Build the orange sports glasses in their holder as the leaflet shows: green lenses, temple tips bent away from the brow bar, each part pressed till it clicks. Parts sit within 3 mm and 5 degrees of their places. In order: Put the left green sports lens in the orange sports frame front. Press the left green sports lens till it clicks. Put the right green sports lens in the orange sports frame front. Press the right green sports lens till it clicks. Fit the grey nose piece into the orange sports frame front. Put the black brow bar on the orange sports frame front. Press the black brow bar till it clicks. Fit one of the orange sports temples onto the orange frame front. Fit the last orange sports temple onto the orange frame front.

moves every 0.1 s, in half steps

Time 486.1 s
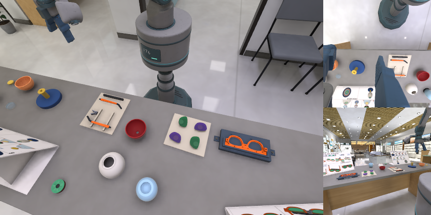C555 R399599408500600499584500445090e464491463

R502498501
B501504500
B505515500
B509529500
B512542500
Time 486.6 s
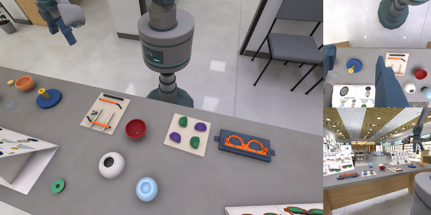C555 R404599401500600499583499445090e468491458

B515551501
B517555501
B517554500
B515550500
B512542501
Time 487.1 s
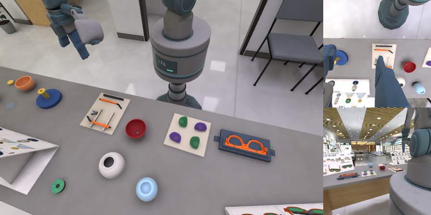C555 R423599378500600500584500445090e486491435

R502496505 B509529501
B505515500
hold
hold
hold
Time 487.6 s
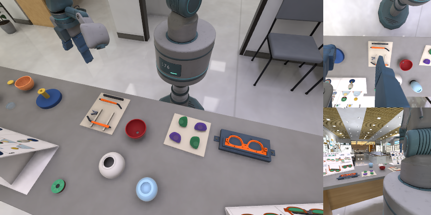C555 R427599374500600499584500445090e492491429

hold
R521498488495486506460
R539496478490470513460
R556494471486454520460
R563494463484442526500
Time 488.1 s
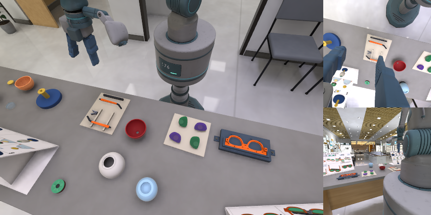C555 R435599369490599490595507469061e499488432

R568494459483436527469
R571492456485434528500
R576492456490432526500
R578492455494430523500
R580492456499428522500
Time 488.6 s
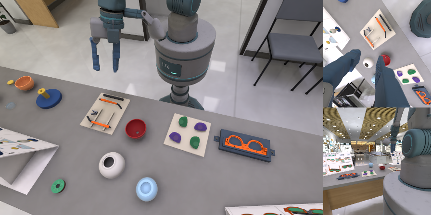C555 R455597356478593470590531529042e513484440

R582492456503428521500
R583494455507428519500
R583494455508428517500
R585494455509428518500
R586494456509428518500
